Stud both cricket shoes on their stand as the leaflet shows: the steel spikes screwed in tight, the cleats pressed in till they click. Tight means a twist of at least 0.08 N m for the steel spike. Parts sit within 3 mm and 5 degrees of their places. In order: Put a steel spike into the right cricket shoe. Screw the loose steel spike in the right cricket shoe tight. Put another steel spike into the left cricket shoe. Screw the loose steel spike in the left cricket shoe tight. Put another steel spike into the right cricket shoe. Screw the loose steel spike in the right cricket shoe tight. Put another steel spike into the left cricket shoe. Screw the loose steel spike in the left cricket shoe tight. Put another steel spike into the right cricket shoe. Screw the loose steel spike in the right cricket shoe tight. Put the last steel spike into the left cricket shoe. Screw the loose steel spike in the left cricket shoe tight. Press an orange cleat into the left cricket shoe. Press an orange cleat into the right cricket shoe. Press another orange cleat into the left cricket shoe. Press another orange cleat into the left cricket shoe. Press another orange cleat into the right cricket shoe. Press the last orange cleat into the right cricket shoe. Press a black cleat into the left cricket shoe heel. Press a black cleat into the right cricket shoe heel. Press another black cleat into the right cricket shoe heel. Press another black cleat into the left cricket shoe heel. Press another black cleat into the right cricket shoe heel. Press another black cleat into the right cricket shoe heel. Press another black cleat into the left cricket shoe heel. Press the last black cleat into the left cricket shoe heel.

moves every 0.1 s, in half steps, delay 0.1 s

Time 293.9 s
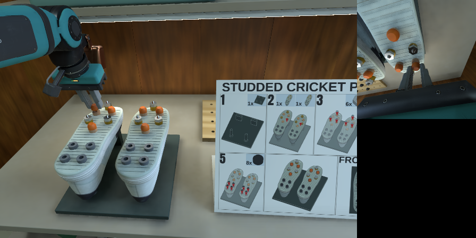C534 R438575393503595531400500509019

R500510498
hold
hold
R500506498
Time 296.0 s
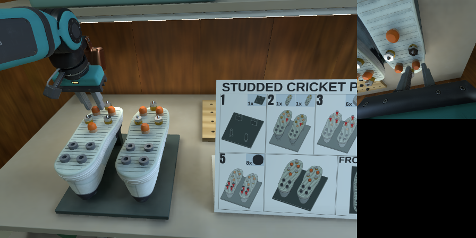C534 R438576393503595531400500509027

R501478492500500500505
R512472497502500500500
R529468505504500500500
R558470519510500499500
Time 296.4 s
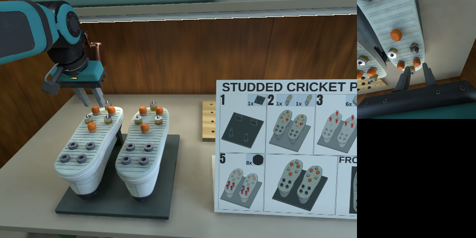C534 R439572392503595532400500509032

R583474532514500497500
R602488541516500497500
R611500544518500496500
R616514540518502496500
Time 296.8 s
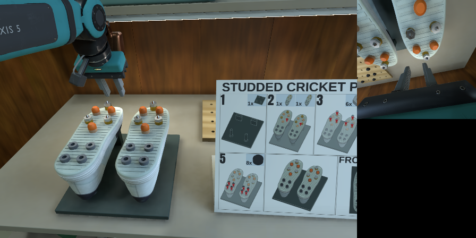C534 R455568399504592539400500509032

R617524534516502497500
R619534525512502497500
R616542519
R614546517498502500500
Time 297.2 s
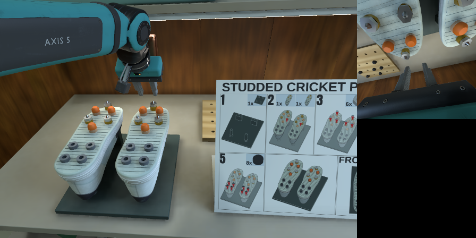C534 R477573405505588547400500510032

R614548517490500501500
R612550517480500500500
R612548517474500501500
R610548515470500501500
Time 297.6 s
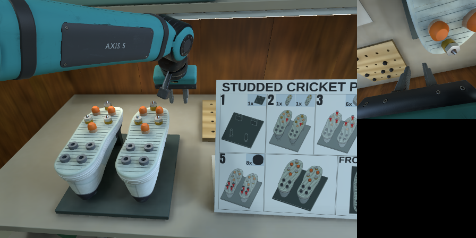C534 R499583409504592540400500510032

R612546511470500501500
R613546503470498501500
R614544495470498503500
R615540487470500503500
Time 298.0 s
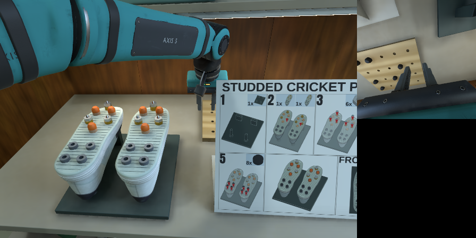C534 R521592411502598522400500509032

R615536482470500503500
R615528480470500501500
R618522478468500501500
R619518478468500501500
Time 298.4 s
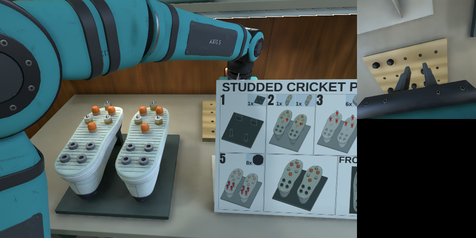C534 R543599408500600502400500509032

R618516476468500503500
R606514477470500503500
R593512480474500500500
R569508484480500500500
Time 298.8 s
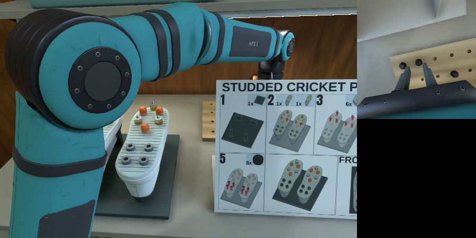C534 R565603404497598482400499509032

R545504488486500499500
R523500492
hold
hold
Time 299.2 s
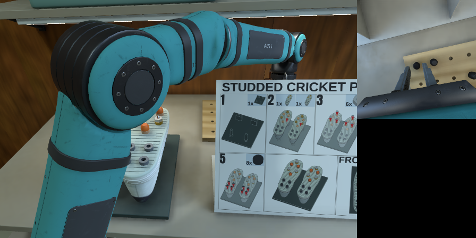C534 R573604402497597474400500509032

hold
R498506496
R497516494
R497522492
R497520492
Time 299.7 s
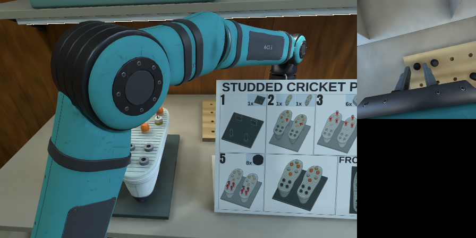C534 R573606401498597474400500509032

R497514494
R497510494
R500504496
R500500496
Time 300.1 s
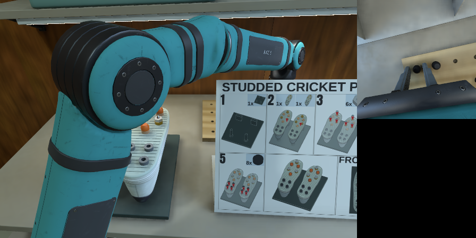C534 R573609401498597474400500509032

hold
R498498498500500500478
hold
hold
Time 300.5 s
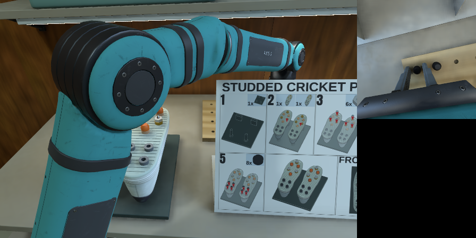C534 R573610400498597474400500509021

hold
R500490498
R500476498
R498472498
